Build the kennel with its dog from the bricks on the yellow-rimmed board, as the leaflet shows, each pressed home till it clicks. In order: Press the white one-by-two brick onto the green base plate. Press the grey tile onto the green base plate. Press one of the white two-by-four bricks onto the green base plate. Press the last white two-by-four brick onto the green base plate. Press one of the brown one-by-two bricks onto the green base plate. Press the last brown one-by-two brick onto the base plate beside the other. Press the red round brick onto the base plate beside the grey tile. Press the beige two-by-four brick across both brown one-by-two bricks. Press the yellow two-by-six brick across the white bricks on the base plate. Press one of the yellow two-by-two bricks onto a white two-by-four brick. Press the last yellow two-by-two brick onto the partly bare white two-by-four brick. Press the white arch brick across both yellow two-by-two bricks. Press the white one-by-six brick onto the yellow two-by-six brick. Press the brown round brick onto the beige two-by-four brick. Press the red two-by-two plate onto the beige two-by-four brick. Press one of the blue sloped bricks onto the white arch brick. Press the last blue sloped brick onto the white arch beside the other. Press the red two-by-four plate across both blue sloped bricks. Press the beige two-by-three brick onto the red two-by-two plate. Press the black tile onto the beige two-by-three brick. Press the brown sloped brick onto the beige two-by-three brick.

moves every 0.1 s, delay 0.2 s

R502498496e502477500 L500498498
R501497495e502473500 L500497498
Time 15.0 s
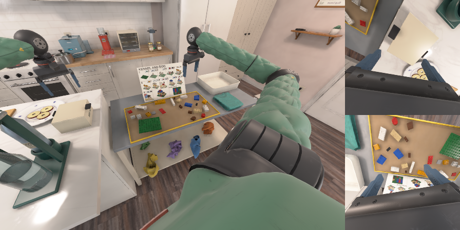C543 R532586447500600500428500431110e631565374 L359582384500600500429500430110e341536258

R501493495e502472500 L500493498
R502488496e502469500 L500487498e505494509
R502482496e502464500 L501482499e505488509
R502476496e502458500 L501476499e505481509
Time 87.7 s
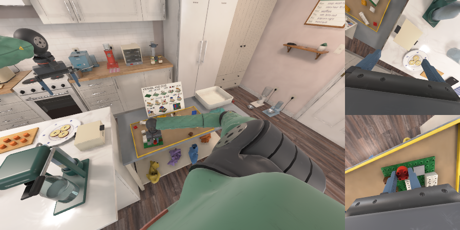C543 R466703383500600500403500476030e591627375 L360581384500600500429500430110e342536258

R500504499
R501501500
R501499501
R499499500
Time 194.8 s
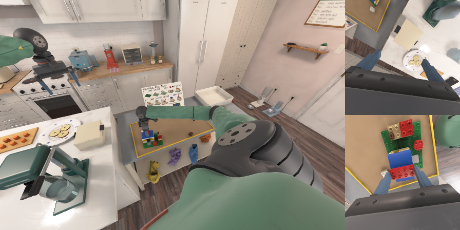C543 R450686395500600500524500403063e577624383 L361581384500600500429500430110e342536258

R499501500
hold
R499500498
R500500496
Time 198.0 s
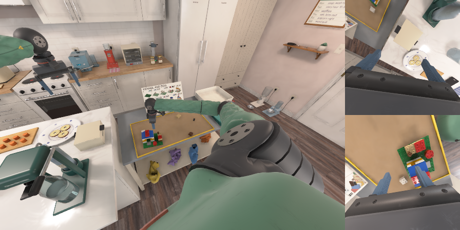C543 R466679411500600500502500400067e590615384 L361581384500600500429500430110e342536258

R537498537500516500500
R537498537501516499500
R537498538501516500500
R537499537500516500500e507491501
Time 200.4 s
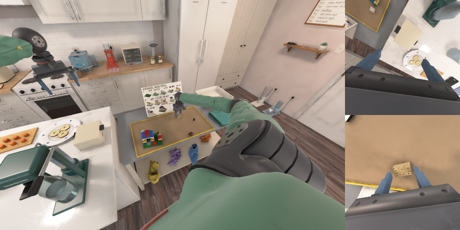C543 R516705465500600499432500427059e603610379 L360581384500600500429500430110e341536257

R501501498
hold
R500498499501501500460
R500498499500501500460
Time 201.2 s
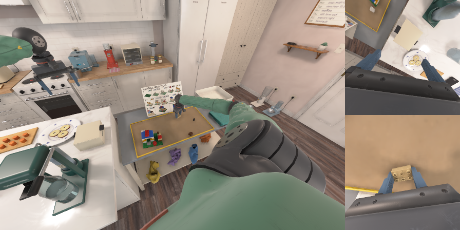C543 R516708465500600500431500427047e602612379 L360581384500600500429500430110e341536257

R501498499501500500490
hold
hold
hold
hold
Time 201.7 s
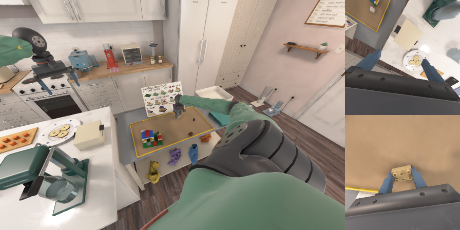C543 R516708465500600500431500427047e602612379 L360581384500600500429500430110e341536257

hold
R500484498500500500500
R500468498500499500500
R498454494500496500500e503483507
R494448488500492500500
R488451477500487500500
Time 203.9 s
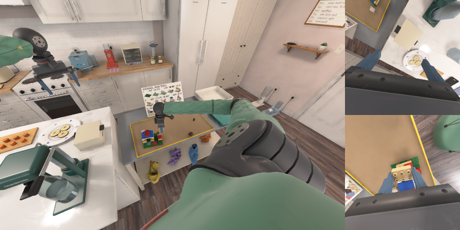C543 R479680396500600501517500401047e603608380 L360581384500600500429500430110e341536258

R498505495500499501500
R500501498
hold
hold
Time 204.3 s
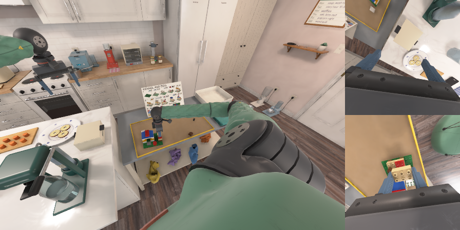C543 R476684391500600500523500403047e601611380 L360581384500600500429500430110e342536258

hold
R500511499
R500522499
R501523499
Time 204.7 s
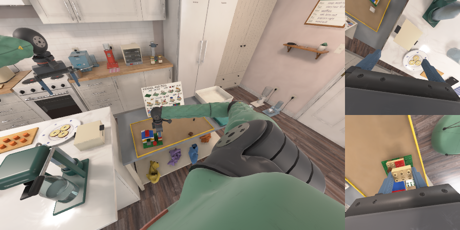C543 R475686391500600500523500403047e601612380 L360581384500600500429500430110e341536258

R501517499
R501511498
R500506499
R499501500
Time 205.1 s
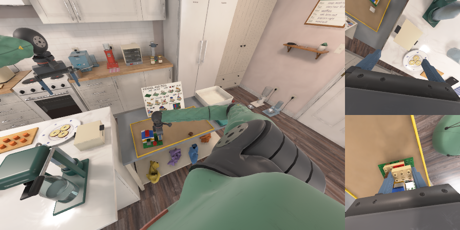C543 R476694390500600500523500403047e600615378 L360581384500600500429500430110e342536258

R498499500
R498499498
R500499497
R501499498500500500500
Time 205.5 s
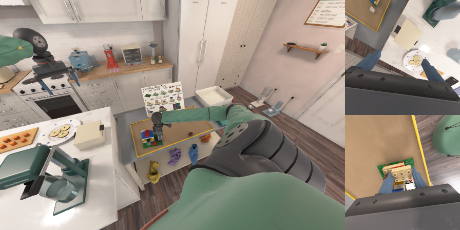C543 R475695391500600500523500403047e599616378 L360581384500600500429500430110e341536258

R502499499
hold
R500500499
R500503498
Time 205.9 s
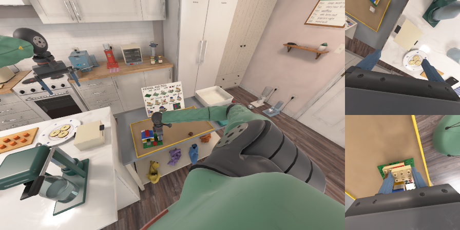C543 R476695391500600500523500403047e600616378 L360581384500600500429500430110e342536258

R500506498
R500508498
R501507497
R501505498
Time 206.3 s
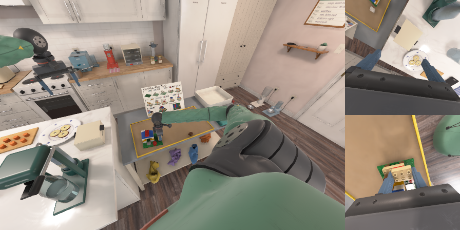C543 R475696391500600500523500403047e599616378 L360581384500600500429500430110e341536259

R500502498
R500501498
R500499498
hold
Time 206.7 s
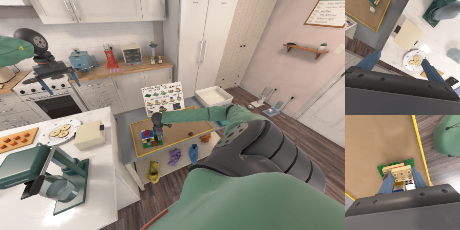C543 R476696391500600500523500403047e599616378 L360581385500600500429500430110e342536259

hold
R500499498500500500510
R500499498500500500507
hold
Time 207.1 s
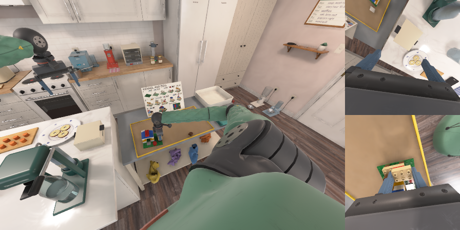C543 R476696391500600500523500403047e599616378 L360581384500600500429500430110e342536258

hold
R500491499
R500478499
R505466503500501500500
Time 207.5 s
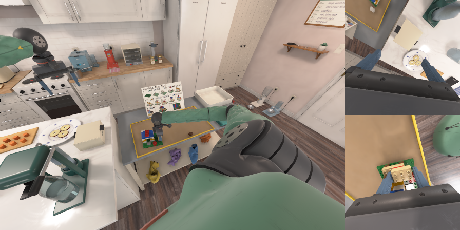C543 R476695390500600500523500403054e599616378 L360581384500600500429500430110e342536258

R513462509500502500500
R525467517500504500500
R536478526500506500500
R542489531500508500497
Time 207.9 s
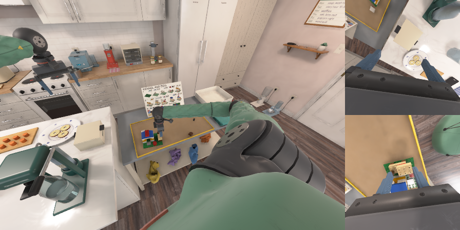C543 R479682393500600500521500402054e603610380 L360581384500600500429500430110e342536258

R544495533500509500500
R542497533500509500500
R542497533500509500500
R542497532500509500495
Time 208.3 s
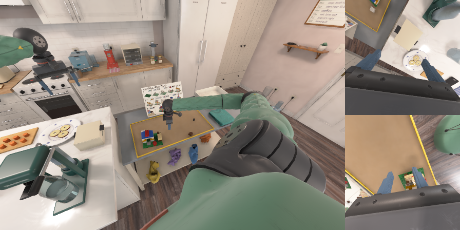C543 R499679409500600500508500400051e618591378 L360581384500600500429500430110e341536258

R544498533501510500500
R545498533501510500500
R543498532500509500500
R543498533500509500500
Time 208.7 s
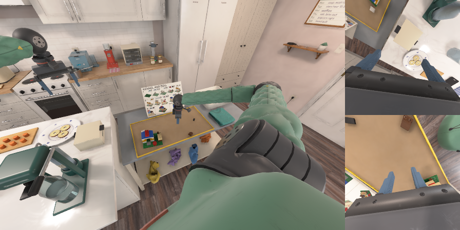C543 R515678422500600500495500400046e624580376 L360581384500600500429500430110e341536258

R543499533500509500500
R543500532500509500497
R544502532501510499497
R542505531501509499500
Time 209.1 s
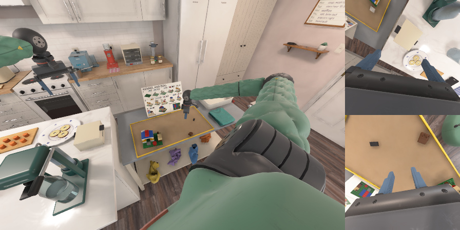C543 R533679436500600499482499402046e629569375 L360581384500600500429500430110e341536258

R542511531500509500500
R535519526500508500500
R523529516501505500500
R513532508501503500500
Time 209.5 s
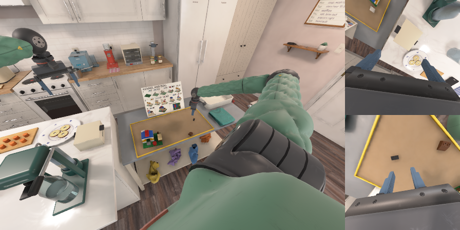C543 R551683450500600499469499405043e631564374 L360581384500600500429500430110e341536258

R504526502
R500515499
R500509497
R500502498
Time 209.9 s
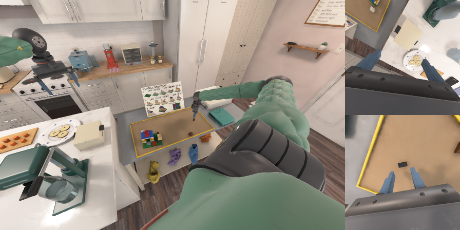C543 R555695454500600499465499406043e629572373 L359581384500600500429500430110e340536257

hold
hold
hold
R500512499
R499524499
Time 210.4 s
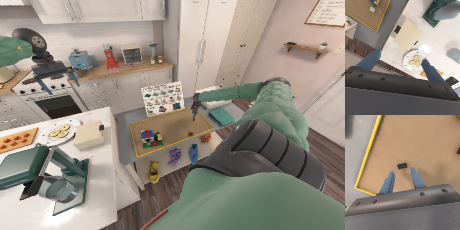C543 R555697454500600500465500406043e629574374 L360581384500600500429500430110e341536257

R499527498
R500519500
R500510499
hold
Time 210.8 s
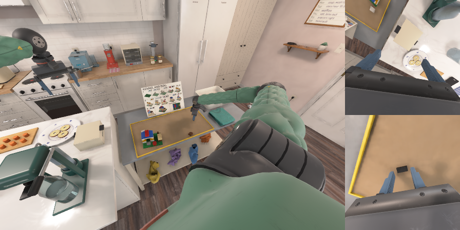C543 R555705454500600500465500406043e627581374 L360581384500600500429500430110e341536258

hold
R501497498500500500460
R501498499500500500460
R500498499500500500464
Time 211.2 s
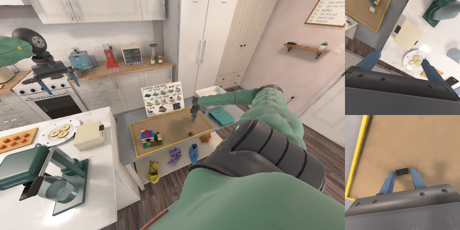C543 R555708454500600500465500406043e626583374 L360581384500600500429500430110e341536257

hold
R500498499
hold
hold
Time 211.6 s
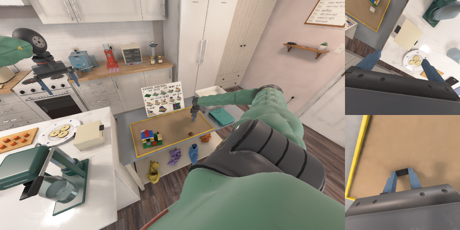C543 R555708454500600500465499406031e626583374 L360581384500600500429500430110e341536257

R501484498
R500470498501501500500
R497456496501503500500
R492451491500506500500
R483452485500509500500
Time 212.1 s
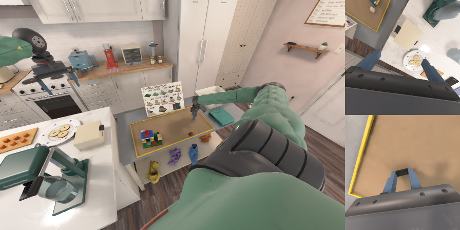C543 R555701453500600500464500407031e629575373 L360581384500600500429500430110e340536257

R474457477499512500500
R467468471499513500500
R463479467500514500500
R461487466500514500500
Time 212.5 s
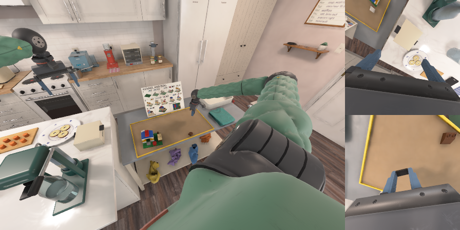C543 R548684448500600500453500412031e631565374 L359581384500600500429500430110e340536257

R459491464500514500500
R458495463500513500500e487531506
R459497464500513500500
R458498463500514501500
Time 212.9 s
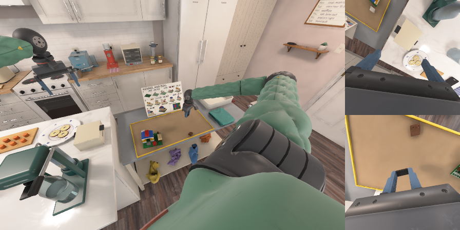C543 R531678434501600500436501423031e630568374 L360581384500600500429500430110e341536258

R459499463500514501500
R458498463500514500500
R459498464499513500500
R459499463499513500500
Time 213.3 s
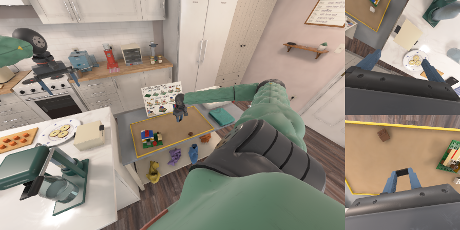C543 R512678417500600501420500440031e624582376 L360581384500600500429500430110e341536258

R460500464500513500500
R459501463500514500500
R460502465500514500500
R462504467500512500500
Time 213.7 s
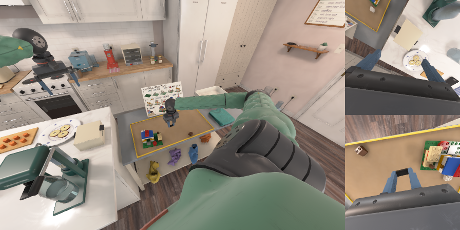C543 R496678404500600500411500455031e617594377 L360581384500600500429500430110e341536258

R467507471500511500500e468537501
R476509478500508500500
R485509485501505501500
R493506492
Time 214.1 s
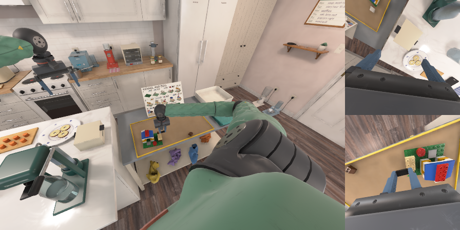C543 R479681389501600499404500474031e604613378 L360581384500600500429500430110e341536258

R498504496500501500500
hold
hold
hold
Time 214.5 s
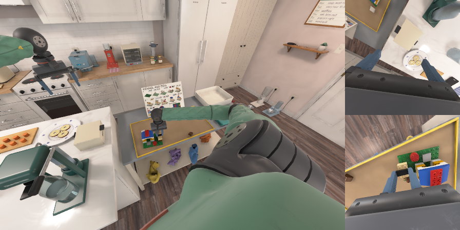C543 R477684387500600500403500477031e602615377 L360581384500600500429500430110e341536258

R499505499500500501500
R500512499500500502500
R500513499500500503500
R501510499
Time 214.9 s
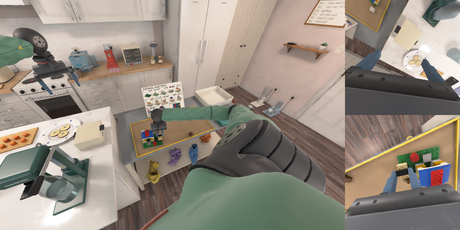C543 R476686387499600499403499477031e602616376 L360581384500600500429500430110e342536258

R500506499500500501500
R500503498
R499501499
R499500500
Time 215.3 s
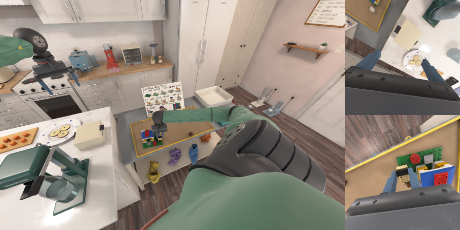C543 R476690387497600499403497477031e603617375 L360581384500600500429500430110e341536258

R499499499
R500499497
R501499497
R503499499
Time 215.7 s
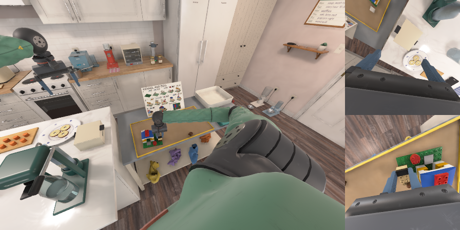C543 R476690387497600499403497477031e603617376 L360581384500600500429500430110e341536258

R502499499
R500500499
R499502498
R500505498
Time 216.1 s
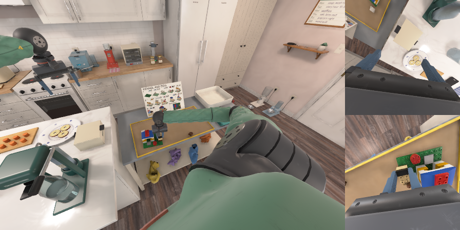C543 R477690387497600499403497477031e603617375 L360581384500600500429500430110e341536258

hold
hold
R500501499
R500500499
hold
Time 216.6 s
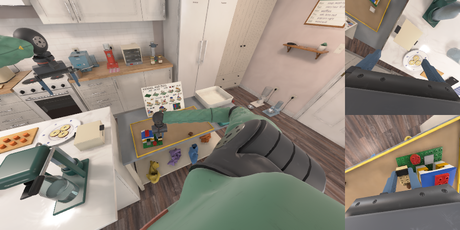C543 R476691387497600499403497477031e603618375 L360581384500600500429500430110e341536259

R500499499
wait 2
R501501498
R501502497500500501500
hold
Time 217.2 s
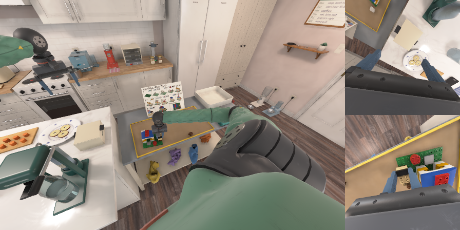C543 R476691387497600499403497477031e603618375 L360581384500600500429500430110e341536258

hold
R501501498
R501500498
R501499498
R500498498
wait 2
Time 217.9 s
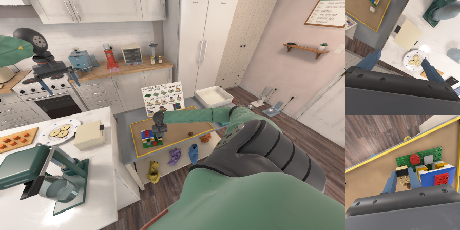C543 R476691387496600499403496477031e604617375 L360581384500600500429500430110e342536258

hold
R501498498500500499510
R501498498500500499507
R500498499
hold
R501492499
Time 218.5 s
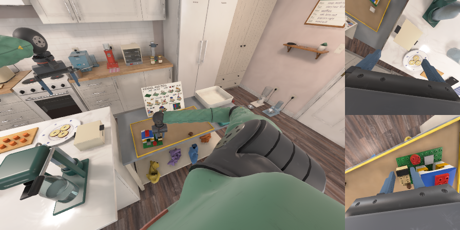C543 R477691387496600499403496477041e603617375 L360581384500600500429500430110e341536258

R502480499501499500500
R511474503501497500500
R529476509500493500500
R543482513500490500500
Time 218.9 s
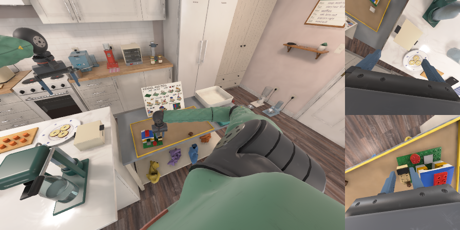C543 R477688387497600499403497476038e604616376 L360581384500600500429500430110e342536258

R549489515500487499500
R550494516500486499503
R550496515500486499500
R549497515500486499500
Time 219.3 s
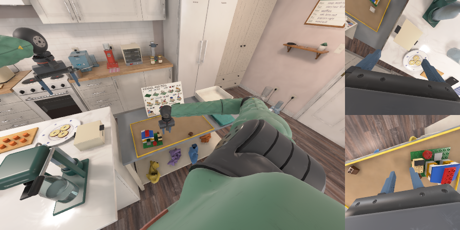C543 R495680393497600499408497460038e620593376 L360581384500600500429500430110e341536258

R548499515500486499500
R549501516501487499503
R550502516501487499500
R550506516501486499500
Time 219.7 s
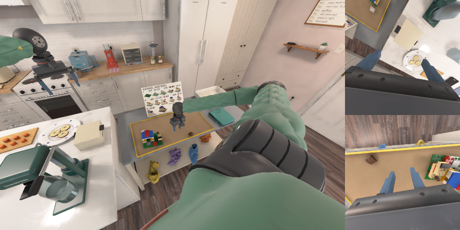C543 R516680400499600499418498442044e630570374 L360581384500600500429500430110e341536258

R547511514501486499500
R540519512500488499500
R526526508500491500500
R514528503500495500500
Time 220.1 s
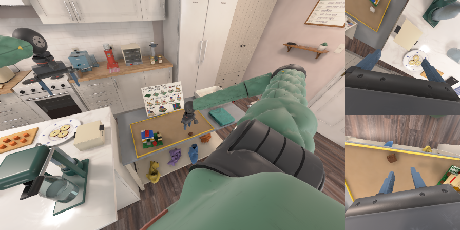C543 R536685407500600500432500427044e634555372 L360581384500600500429500430110e341536258

R505522500501498500500
R501513499
R500507498
hold
